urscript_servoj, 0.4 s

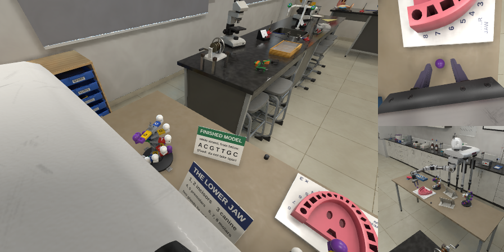R joints 70 87 -99 54 -69 91 -117, 711 -383 53, -6 35 -93, 99 17 0, 47. Torso joints 683. Base. Head 44 43. Camera 230 58 660, 53 51 -68, 69 -72 0
servoj([1.2279, 1.5115, -1.7219, 0.9377, -1.2014, 1.5819, -2.0505])
rq_move(146)
set_torso([0.683])
set_base([0.000, 0.000, 0.0000])
set_head([0.7653, 0.7499])

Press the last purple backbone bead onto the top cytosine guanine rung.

servoj([1.2336, 1.4692, -1.7463, 0.9449, -1.2293, 1.5399, -2.0559])
